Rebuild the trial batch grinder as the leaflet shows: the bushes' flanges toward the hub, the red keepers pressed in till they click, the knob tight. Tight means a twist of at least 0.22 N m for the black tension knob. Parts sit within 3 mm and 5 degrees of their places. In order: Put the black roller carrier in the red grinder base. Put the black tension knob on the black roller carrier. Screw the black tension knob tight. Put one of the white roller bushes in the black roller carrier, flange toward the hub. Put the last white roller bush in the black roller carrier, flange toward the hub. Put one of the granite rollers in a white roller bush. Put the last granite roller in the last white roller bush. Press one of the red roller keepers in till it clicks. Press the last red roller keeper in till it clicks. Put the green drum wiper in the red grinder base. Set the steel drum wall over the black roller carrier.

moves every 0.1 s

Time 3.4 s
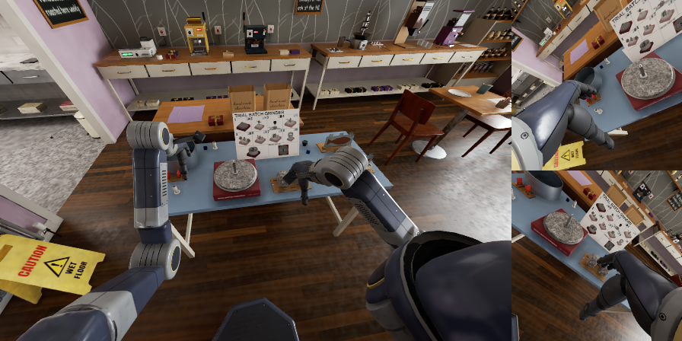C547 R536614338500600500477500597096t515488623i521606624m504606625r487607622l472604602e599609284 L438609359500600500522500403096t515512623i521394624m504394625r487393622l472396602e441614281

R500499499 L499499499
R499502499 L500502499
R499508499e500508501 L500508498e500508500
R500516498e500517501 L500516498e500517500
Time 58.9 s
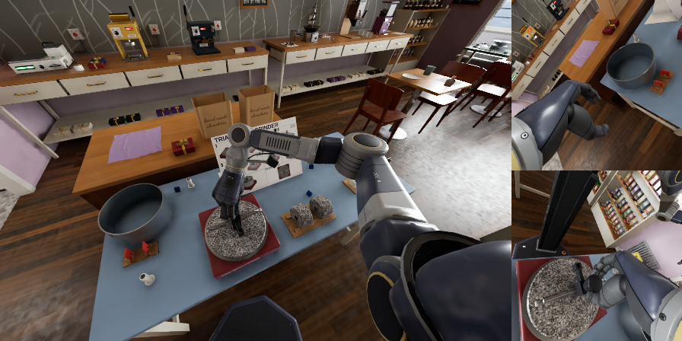C547 R483622322495600499458497409031t515523624i524568625m506568625r490543556l478542551e564569327 L337601280501600498498498400052t515486625i524420625m506420625r490460566l478461560e381581204

R500503500497552500500e547502487
R500503500497552500500e545496485
R500503501496552500500e539488485
R500503501497549501500e529472488
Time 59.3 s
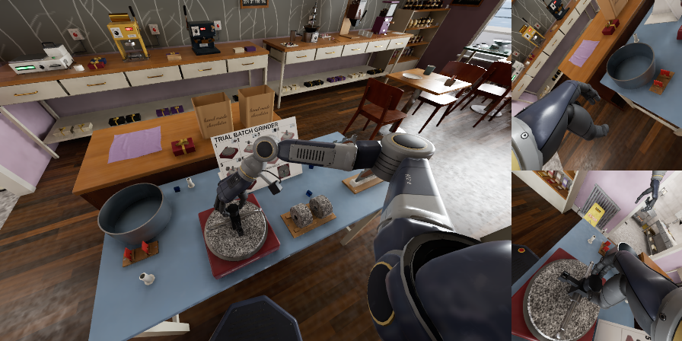C547 R483622322495600499406495465031t515523624i524568625m506568625r490543556l478542551e582565322 L337601280501600498498498400052t515486625i524420625m506420625r490460566l478461560e381581205

R501503501498540501500e517463492
R501503501498530501500
R501503501498525501500e498466497
R501503501498524501500e489459498
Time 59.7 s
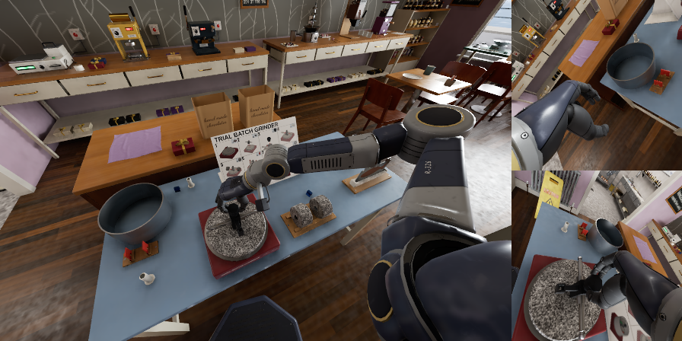C547 R483621322495600499401495510031t516523624i524568625m506568625r490543556l478542551e586548320 L337601280501600498498498400052t515486625i524420625m506420625r490460566l478461560e381581205

R501503501499523501500
R501503501499522501500e486477500
R501503501498521501500
R501503501499521501500e500516505
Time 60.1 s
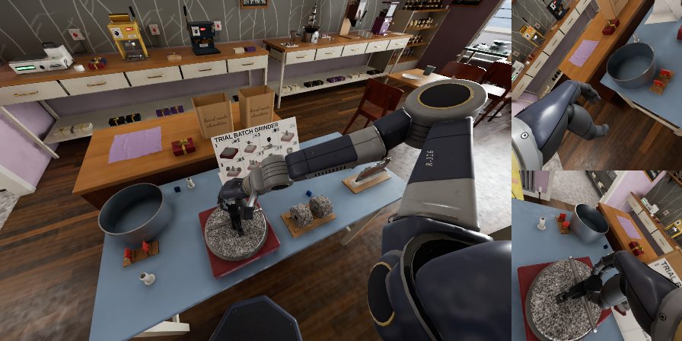C547 R483622322495600498409496541031t516523624i524568625m506568625r490543556l478542551e581538320 L337601280501600498498498400052t515486625i524420625m506420625r490460566l478461560e381581205

R501503501499522501500
R501503501498530500500e492527510
R501503501498542500500
R502503502498550500500e461525518
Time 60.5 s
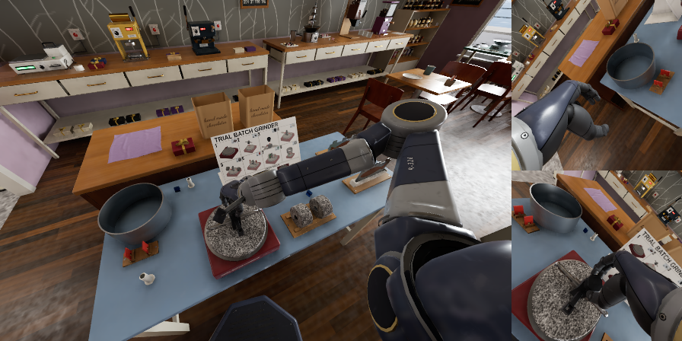C547 R483622322494600498441498581031t516523624i524568625m506568625r490543556l478542551e576548324 L337601280501600498498498400052t515486625i524420625m506420625r490460566l478461560e381581205

R502503502498553500500
R502503501498553499500e442516513
R502503501497553499500
R503503501497552499500e448510502
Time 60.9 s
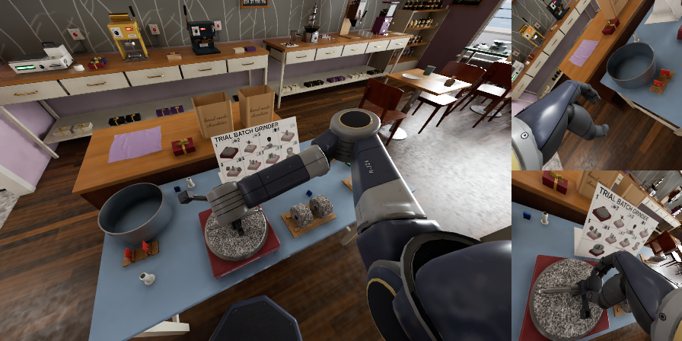C547 R484622323494600498516503599031t516522624i524567625m506567624r490543556l478542551e554555329 L337601280501600498498498400052t515486625i524420625m506420625r490460566l478461560e382581205

R503503500497552499500e450488497
R503502500498539499500m499485495e464480495
R502502500499518499500
hold
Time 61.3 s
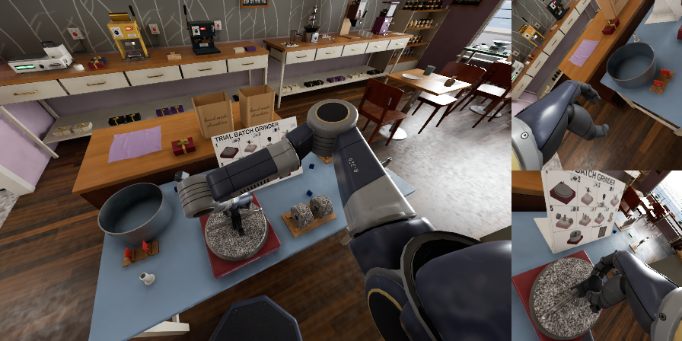C547 R484621323495600499557504582030t515522625i524567624m505567624r490543556l478542551e541550328 L338601280501600498498498400052t515486625i524420625m506420625r490460566l478461560e382581205

hold
Rt503534488m500486495
Rt501517496i499493498m500493498
Rt500499500i500501500m500500501
Rt500499500i500502500m500502500
R502502499t500498500i500503500m500503500
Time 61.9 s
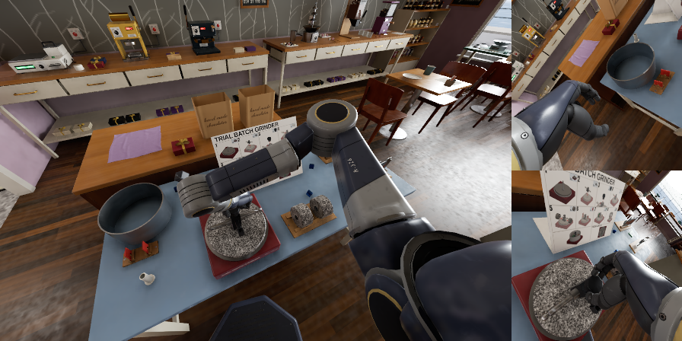C547 R484622323495600499557504582035t515519625i524568624m505568625r490543556l478542551e540550328 L338601280501600498498498400052t515486625i524420625m506420625r490460566l478461560e382580205

Rt500498500i500504500m500504500
Rt500493499i500509500m500508500r500498502l500499502
Rt500495500i500507501m501508501r500499504l500499503
Rt500498500r500498507l501498506
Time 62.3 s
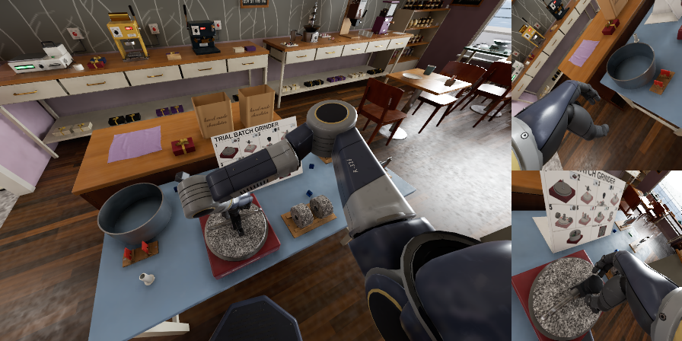C547 R484622322495600498557504582048t515513624i524576625m505576625r490542558l478541552e540550328 L338601280501600498498498400052t515486625i524420625m506420625r490460566l478461560e382580204

Rt500501500i500502500m501502500l500500504
Rt500502500r500500504l500500502
R501497499i500501500r500500502l500500502e498495499
R501492499t500502500i500500501r500499503l501499503e498488498
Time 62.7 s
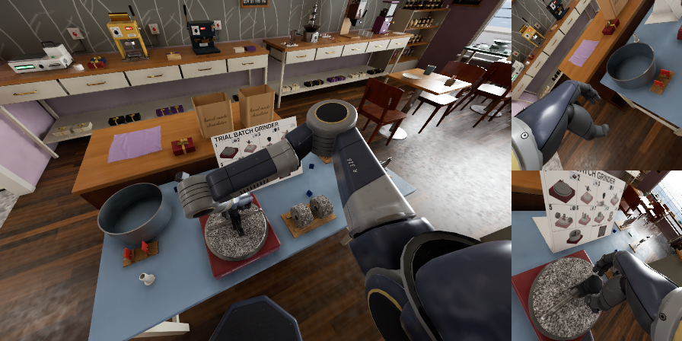C547 R484622322495600498557504582049t515515624i524578625m506578625r490541564l478540557e540550327 L337601279501600498498498400052t515486625i524420625m506420625r490460566l478461560e382580204

R502486500501498501500i500499500r500500502l500500502e503485498
R504481500501494501500r500499502l501499502
R507484501501489501500t500504500i499498500m500499500r500499500l501500501
R509492502502485502500t499501500i500499500
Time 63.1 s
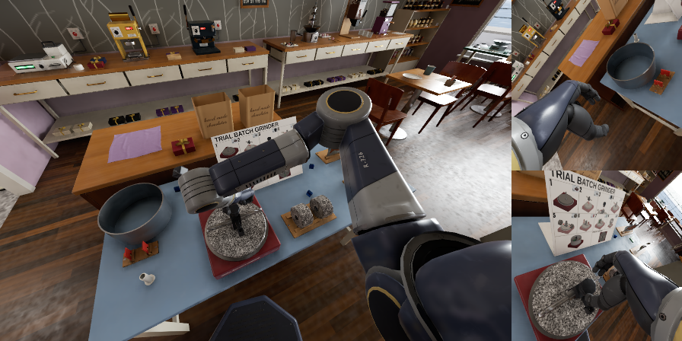C547 R485615323494600499549504587046t516517624i524577625m506578625r490540566l479539560e544543327 L338601280501600498498498400052t515486625i524420625m506420625r490460566l478461560e382581204

R513498497502483502500t500503500i500499500
R518500490502483502500t499500500e527492499
R522500483501483503500t500503500i500499500m500499500r500501500e529490496
R525500477501483503500t500507499i500496500m500497500r500501499l500500498
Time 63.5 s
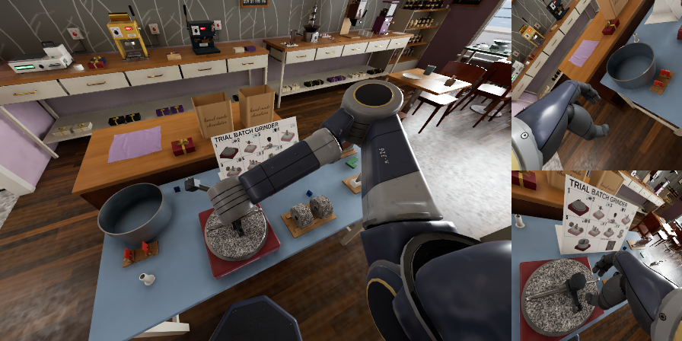C547 R492615319490600500525503597043t515519624i524576625m506577625r490540566l479539560e556540326 L337601279501600498498498400052t515486625i524420625m506420625r490460566l478461560e382581204

R523500484501483503500t500502500i500499500m500499500r500501500l500499500
R518499499501483503500t500507499i499496500m500496500r500500499l500500499
R511501515501483503500t500498500i500499500m500498500r500500501l500500501
R504503528500483503500t500498500m500500501e544499484
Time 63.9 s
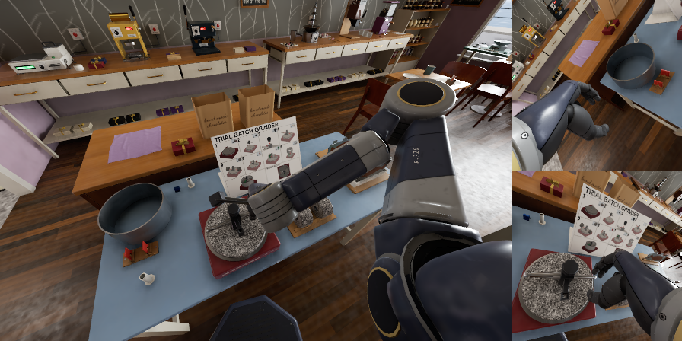C547 R499615318486599498499502600033t515524624i523572625m506573625r490540565l479539559e574539323 L337601280501600498498498400052t515486625i524420625m506420625r490460566l478461560e382581205

R502509530500483503500m500499500e538503485
R504517525501482503500m500499500
R505525516501483503500t500502500i500499500m500498499
R506531509500484503500t500507499i500496499m500497499r500500498l500500498
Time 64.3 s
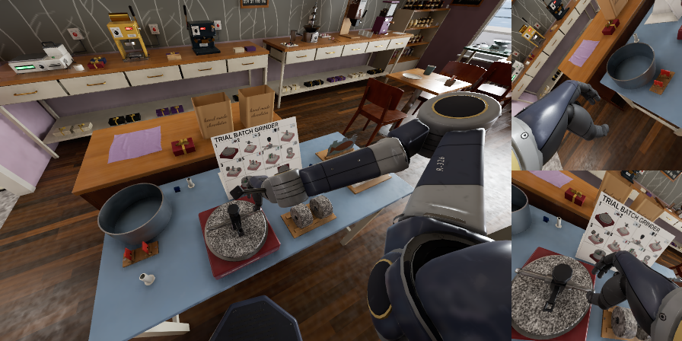C547 R500622329483598494472501596036t515522624i524572625m506572625r490540566l479539560e589543317 L337601280501600498498498400052t515486625i524420625m506420625r490460566l478461560e382581204

R506528504500487503500t500502500i500499500m500499500r500499500l501500500e514517494
R505520501500491502500t500505500i500497500m500497500r500500499l500500499e508510496
R503511500500495501500t500497501i500501501m500501501r500500501l500500501
hold
